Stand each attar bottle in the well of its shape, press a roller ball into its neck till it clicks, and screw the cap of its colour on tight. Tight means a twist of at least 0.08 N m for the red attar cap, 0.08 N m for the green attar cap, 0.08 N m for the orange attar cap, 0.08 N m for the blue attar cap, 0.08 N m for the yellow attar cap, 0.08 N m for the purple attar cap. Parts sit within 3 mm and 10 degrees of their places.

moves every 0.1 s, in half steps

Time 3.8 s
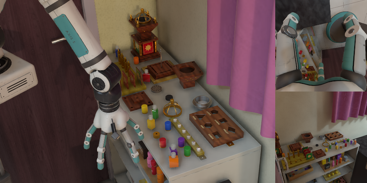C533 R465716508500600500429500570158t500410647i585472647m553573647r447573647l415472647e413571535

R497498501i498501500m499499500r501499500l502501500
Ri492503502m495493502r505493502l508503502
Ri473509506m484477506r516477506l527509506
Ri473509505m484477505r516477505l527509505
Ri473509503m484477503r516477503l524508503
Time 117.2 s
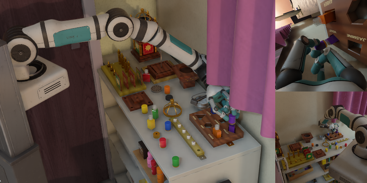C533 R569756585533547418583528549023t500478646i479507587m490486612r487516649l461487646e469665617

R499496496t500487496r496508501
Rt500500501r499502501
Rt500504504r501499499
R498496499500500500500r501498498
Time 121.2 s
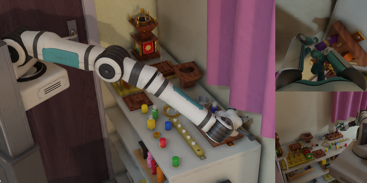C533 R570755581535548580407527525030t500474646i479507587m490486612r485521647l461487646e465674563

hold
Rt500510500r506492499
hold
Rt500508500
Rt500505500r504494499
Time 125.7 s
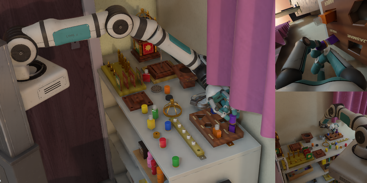C533 R569755586534548419582527551019t500486645i479507587m490486612r487518650l461487646e469663617

hold
hold
R499498496501500498500t500494501r504493495
Rt500484499r494507499
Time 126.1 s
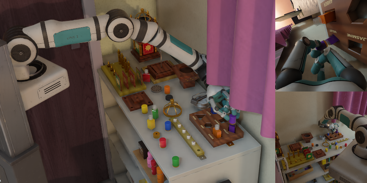C533 R569755585532547418583527548020t500484645i479507587m490486612r487517650l461487646e469666617

Rt500487497
Rt500488497r495508499
Rt500499501r498503498
Rt500503503r501499498
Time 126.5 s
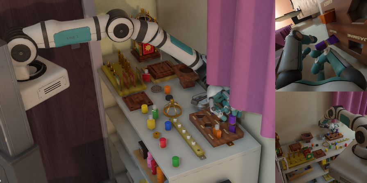C533 R569756585532547418583527548035t500469643i479507587m490486612r483524648l461487646e469666617

Rt500505504r502498499
hold
Rt500501501
hold
hold
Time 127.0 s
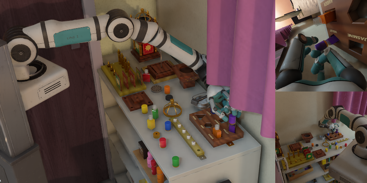C533 R569755585532547418583527548030t500474647i479507587m490486612r484522647l461487646e469666617

R496496499500490500500
R494496498500476500500
R491496495500462500500
R490496492498452499500
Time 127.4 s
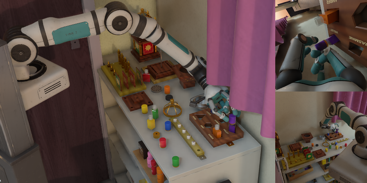C533 R569755585545547424574527561030t500474647i479507587m490486612r484522647l461487646e468656615

R491496491499448497500
R492498493499448497500
R492498493499448497500
R494498494499450497500
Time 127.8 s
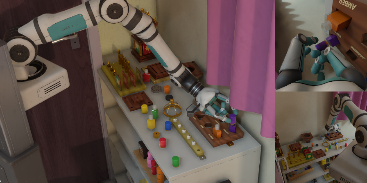C533 R568755584571545446546528584030t500474647i479507587m490486612r484522647l461487646e467643609

R496496492501452503500
R498496493504450508500
R498494493504452512500
R498494493504454514500
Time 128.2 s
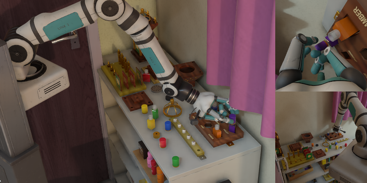C533 R568755583583550475513527595030t500474647i479507587m490486612r484522647l461487646e465635597

R498494493504456514500
R498496493503458511500
R500496494500460506500
R502494494501460504500
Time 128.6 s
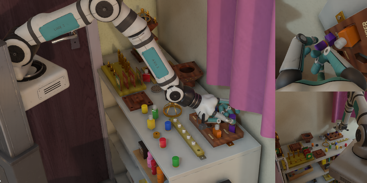C533 R568755582582557501481526595030t500474647i479507587m490486612r484522647l461487646e463632587

R501494496501460504500
R499496496499462502500
R499498496499460502500
R499498496499458502500
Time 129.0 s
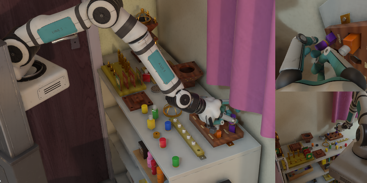C533 R568755582577559524454525585030t500474647i479507587m490486612r484522647l461487646e463634579

R502496494499456502500
R502496494500452500500
R502498494503448497500
R502500494504446495500
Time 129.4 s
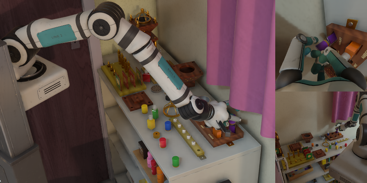C533 R569754581564559549428525565030t500474647i479507587m490486612r484522647l461487646e464642570

R502500494506448494500
R501500496509452491500
R501500496511456491500
R501500498511464493500
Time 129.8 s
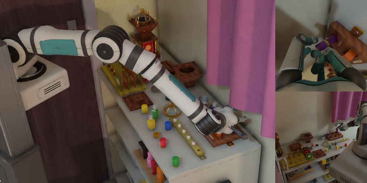C533 R570755581545552573411526536030t500474647i479507587m490486612r484522647l461487646e465660564

R501500498510472495500
R500498500508484496500
R498496499503494497500
hold
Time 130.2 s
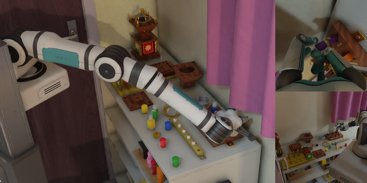C533 R570755581535547581407527525030t500474647i479507587m490486612r484522647l461487646e465674563

R497498501500500500500
hold
hold
Rt500506500r504495500
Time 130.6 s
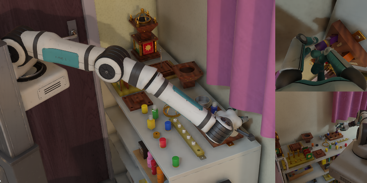C533 R570755581535547581407527525030t500474647i479507587m490486612r484522647l461487646e465675563

R498496499t500510500r505492500
Rr505492500
hold
Rt500505499r505492498
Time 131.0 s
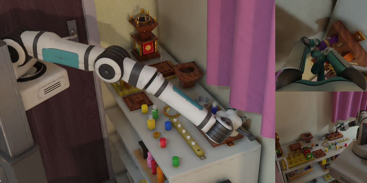C533 R570755581535547581407527525022t500481648i479507587m490486612r488517648l461487646e465675563

Rt500508497r508489496
Rt500511495r509488494
Rt500513494r510485492
R497498501t500515492r511484490
Rt500516490r510483490
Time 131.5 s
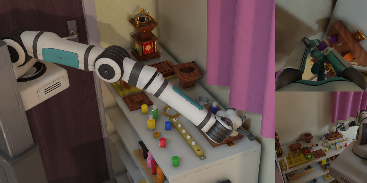C533 R570755581535547581407527525020t500483648i479507587m490486612r489517649l461487646e465675563

hold
hold
R497498501497510501500
R495498503493520502500t500499501r502492495
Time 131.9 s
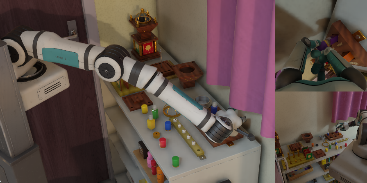C533 R570755581537548580408527527019t500485646i479507587m490486612r489518649l461487646e465672563

R492496504490530505500t500498501r502490494
R492496504487536506500t500498501r502488494
R492496506487542506500t500503499r505486492
R492496506489544507500t500508497r507486492
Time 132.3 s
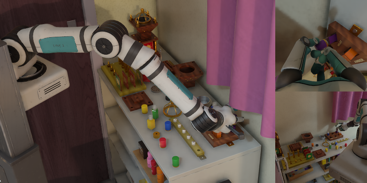C533 R569755581554555563417526548021t500478649i479507587m490486612r488513646l461487646e465651566

R492496506493544508500t500514493r508487492
R494496504496544505500
R494498506497544503500t500508496r501501501
R494498506497546501500t500512494r500501502
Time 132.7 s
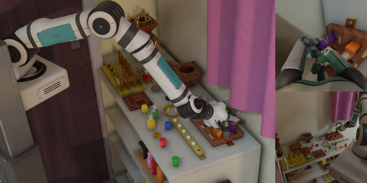C533 R569755582569560541436525572020t500479649i479507587m490486612r490514646l461487646e463638573

R494498506500544500500t500515492r501500502
R496498507501540498500t500516491r503495500
R496500505501540496500t500515491r506489495
R496500505499540496500t500511494r509484492
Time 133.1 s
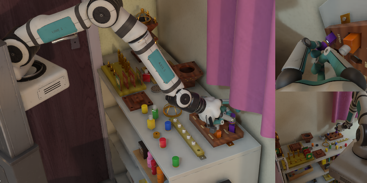C533 R568755582578559521458525587020t500488644i479507587m490486612r486521651l461487646e463633581

R497500508499538496500
R497500508499538496500
R497500508500538494500
R499500508499540489500
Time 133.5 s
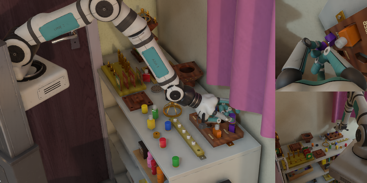C533 R568755583582557498485526595019t500488644i479507587m490486612r486521651l461487646e464632590

R500502506496542486500
R500502506494544485500
R502502507494546485500
R502500507496546488500
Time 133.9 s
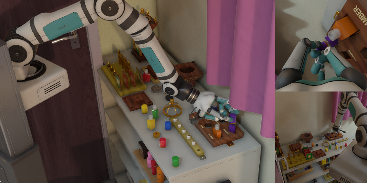C533 R568755584581548467521528594019t500488644i479507587m490486612r486521651l461487646e466637601

R502500507496546492500
R503498505499546497500
R503498505502546501500
R505498504501546503500
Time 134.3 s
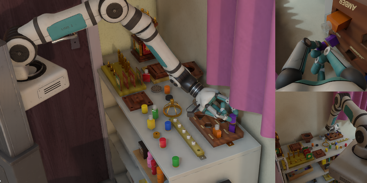C533 R568755584567546442551527581019t500488644i479507587m490486612r487521651l461487646e467644610

R507498504499548502500
R507498504500548500500
R505498504501546498500
R504498501501540498500
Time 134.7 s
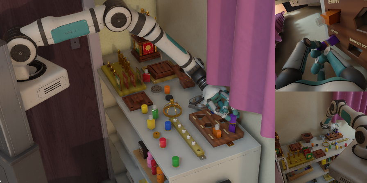C533 R569755585546547425573528562019t500488644i479507587m490486612r487521651l461487646e468657616

R503498499498530499500
R501500498498518499500
hold
R499498496
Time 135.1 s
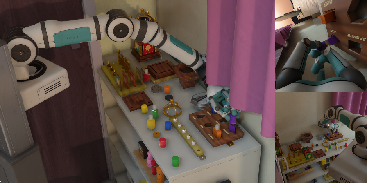C533 R569755586532547418583528548019t500488644i479507587m490486612r486520651l461487646e469666617

hold
Rt500493501r503494496
Rt500486498r493507499
Rt500487497r493506499
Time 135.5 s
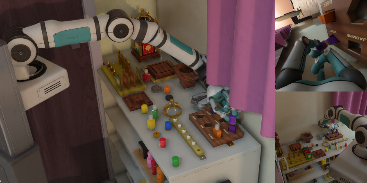C533 R569756585532547418583528548024t500481645i479507587m490486612r485519649l461487646e469666617

Rt500487497r494507499
Rt500496502r500501497
Rt500500504r503497497
Rr504497498
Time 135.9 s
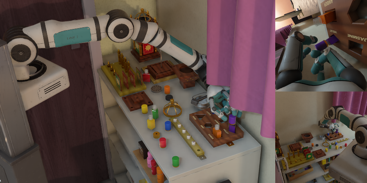C533 R569756585532547418583528548034t500472645i479507587m490486612r482524647l461487646e469666617

Rt500502502
hold
hold
Rr500499500
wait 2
R496498499500490500500
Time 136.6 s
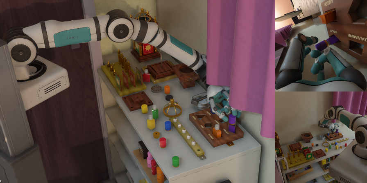C533 R569755585532547417583528548030t500474647i479507587m490486612r484521646l461487646e469666617

R494496498500476500500
R493494496500462500500
R492496493501452498500
R490496492501448498500
